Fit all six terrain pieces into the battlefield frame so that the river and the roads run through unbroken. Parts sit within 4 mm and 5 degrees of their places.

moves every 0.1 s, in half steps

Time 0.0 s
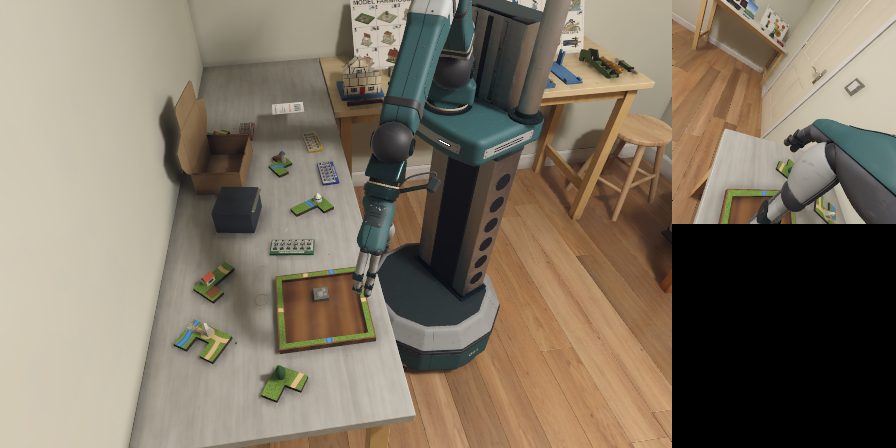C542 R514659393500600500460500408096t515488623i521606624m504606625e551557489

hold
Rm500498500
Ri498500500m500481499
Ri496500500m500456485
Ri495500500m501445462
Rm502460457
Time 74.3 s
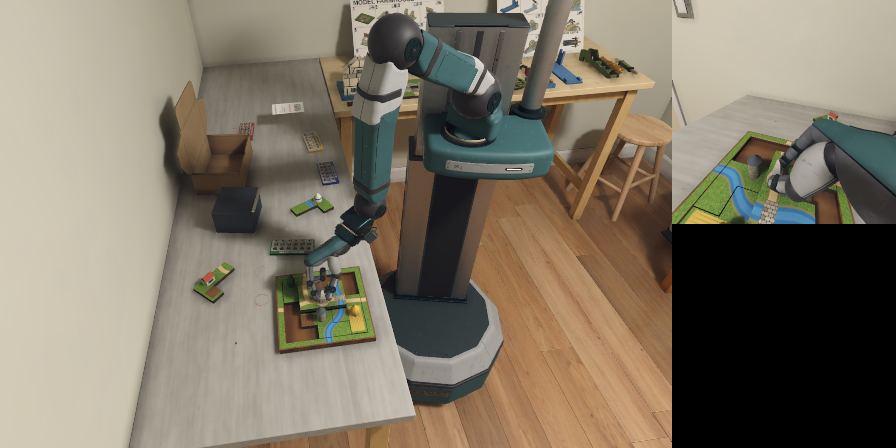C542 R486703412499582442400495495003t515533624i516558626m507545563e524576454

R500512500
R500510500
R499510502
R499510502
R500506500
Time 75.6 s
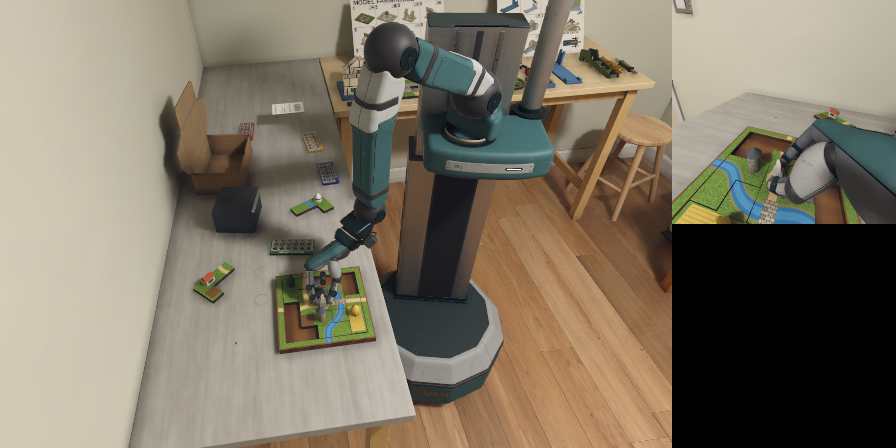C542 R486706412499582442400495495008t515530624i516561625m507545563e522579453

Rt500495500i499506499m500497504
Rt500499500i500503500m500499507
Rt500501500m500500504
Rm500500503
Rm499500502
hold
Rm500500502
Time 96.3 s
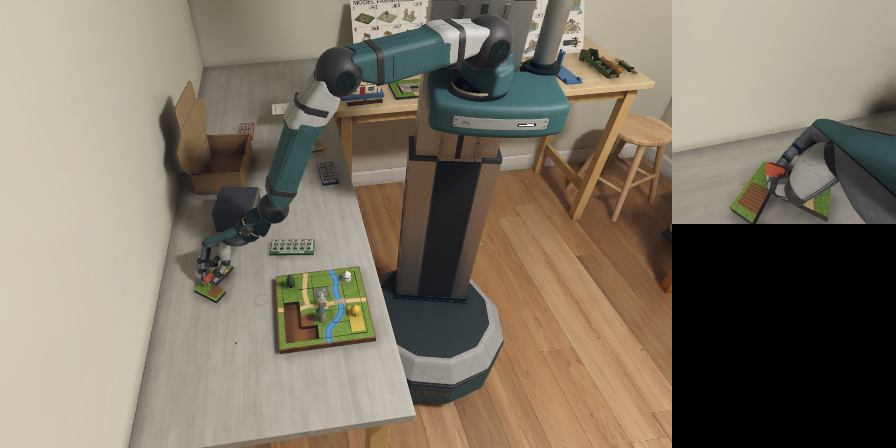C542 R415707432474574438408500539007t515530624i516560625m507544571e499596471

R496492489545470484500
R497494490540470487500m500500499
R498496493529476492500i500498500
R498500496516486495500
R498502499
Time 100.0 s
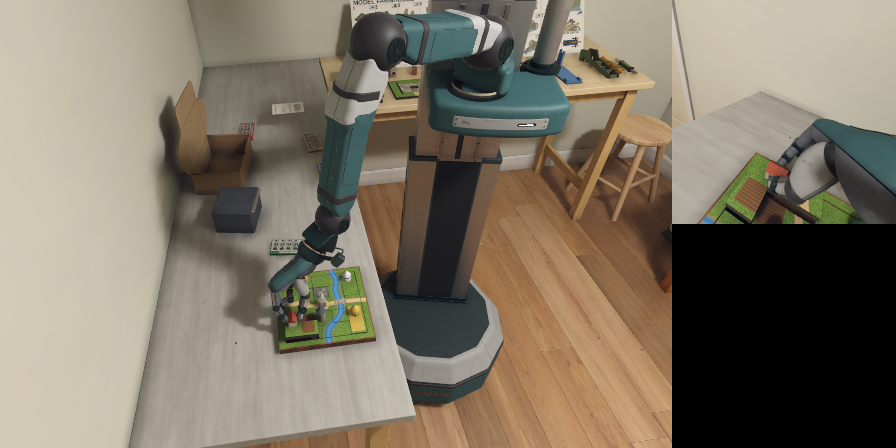C542 R470701397507591458402498481005t516532624i516560625m507545563e516572446

hold
R499504502
R500508500
R502510501
R500512500
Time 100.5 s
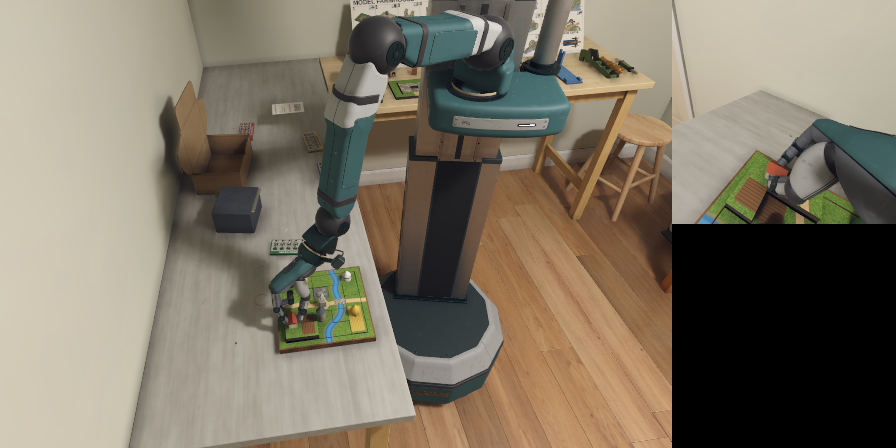C542 R470703397507591458402498481005t516532624i516560625m507545563e515573445

R500512500
R500512500
R500512500
R500510500
R499508502
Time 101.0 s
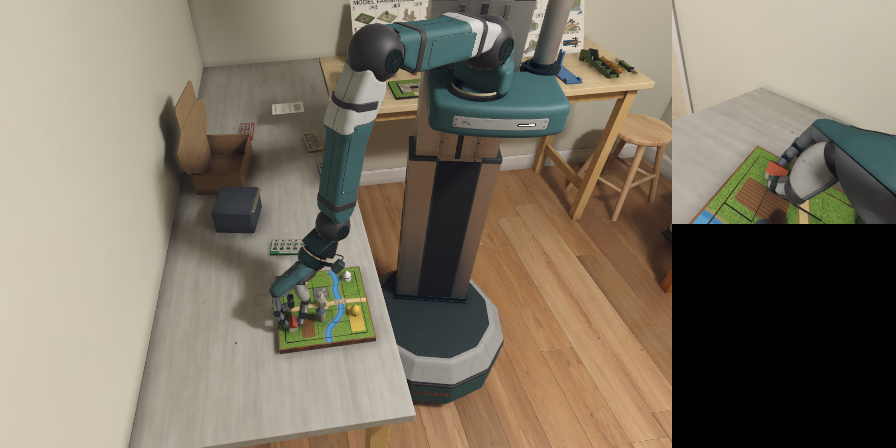C542 R470706397507591458402498481005t516532624i516560625m507545563e515576445

R500506503
hold
R500502500
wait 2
Rt501508498i501492498
Rt500503499i500497499
Rt500499500i500501500
Rt500497500i500503500
Rt500495500i500505500
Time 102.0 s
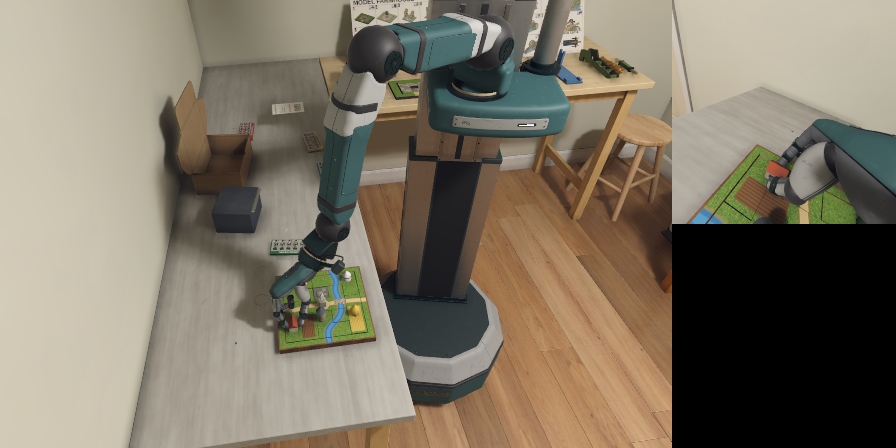C542 R470707397507591458402498481008t516530624i516562625m507545563e515577445

hold
Ri500504500m500500501
Ri500502500
R500496503t500498500
R502472514499502502500t500497501
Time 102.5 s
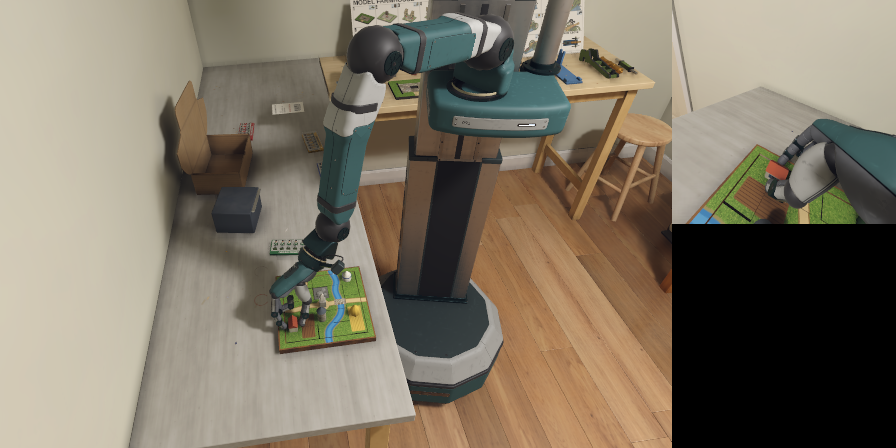C542 R470707397506591458402498481014t516527624i516567625m507545564e515577445

R504442531499504502500t500499500m500499502
R505420556500508500500i500501500m500499505
R510416580500512500500t499494500i499507500m499499507
R516430592500514500500t499486500i499515500m499500506
R521450596501514498500m500500505
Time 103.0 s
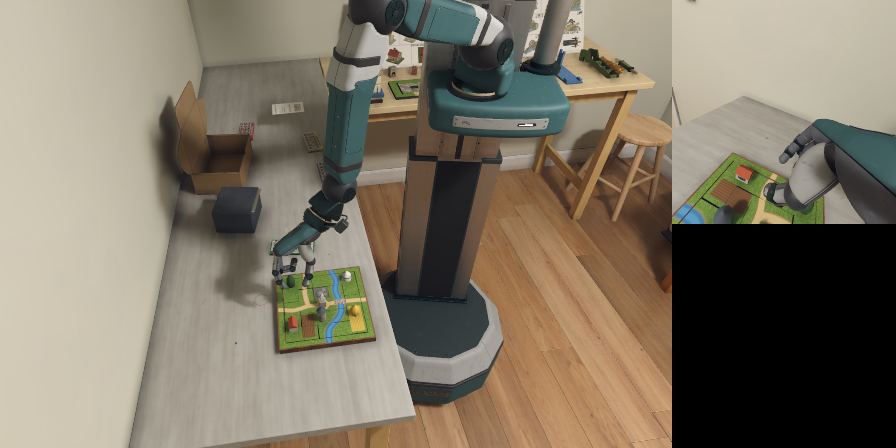C542 R472688414502590457401497490024t515520624i515574625m506543571e516557454

R523474595501516498500t500492500m500500503
R526490595500516500500
R525500584500514500500
R522502567501510498500
R513502540501506498500
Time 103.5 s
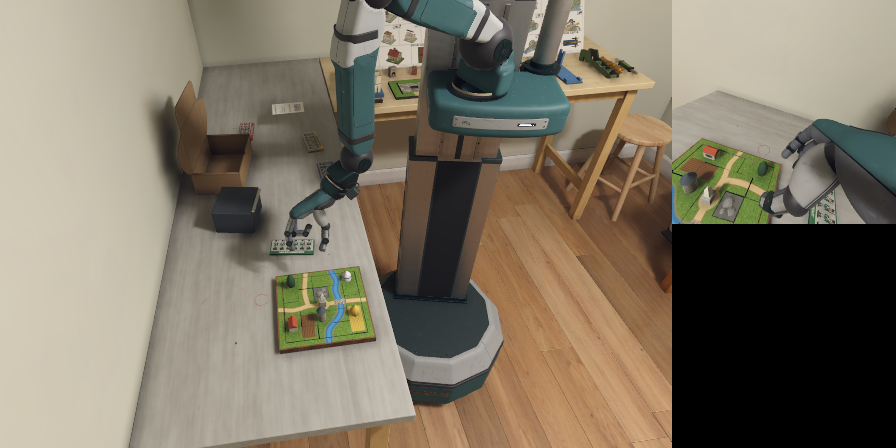C542 R478685436497590457400498502036t515512624i515582625m506543574e513551464

R507500518500504500500
hold
R499500502
hold
hold
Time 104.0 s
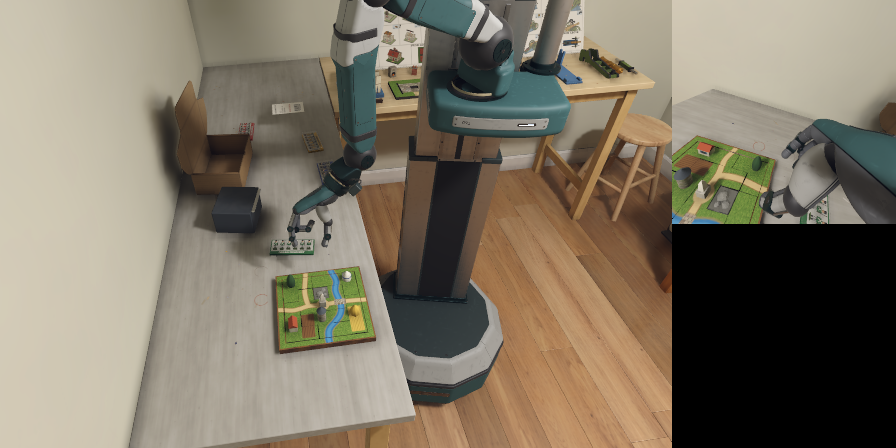C542 R479685439497590457400498504036t515512624i515582625m506543574e513551465

hold
hold
hold
hold
hold
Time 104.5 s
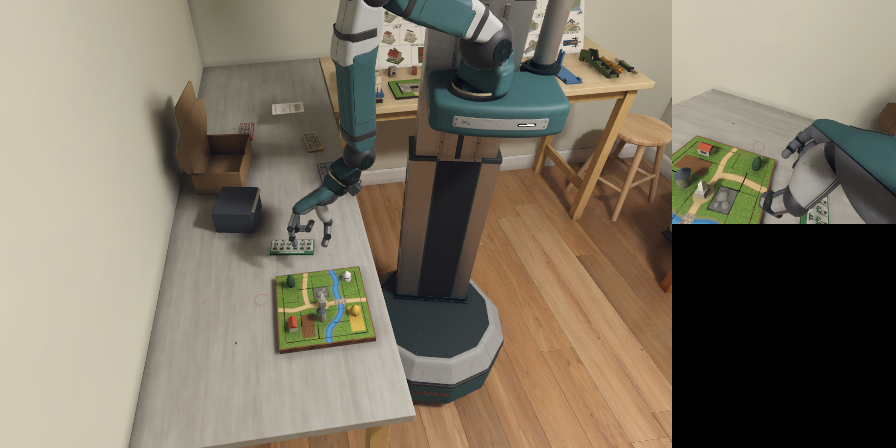C542 R479685439497590457400498504036t515512624i515582625m506543574e513551465

hold
hold
hold
hold
hold
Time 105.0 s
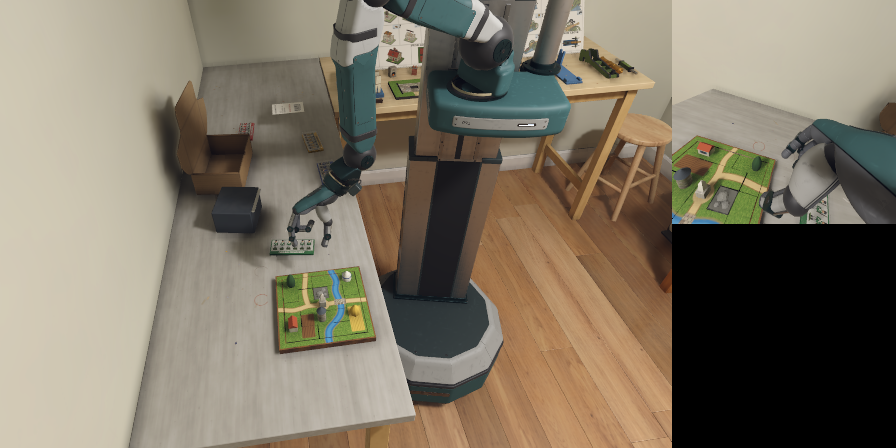C542 R479685439497590457400498504036t515512624i515582625m506543574e513551465

done
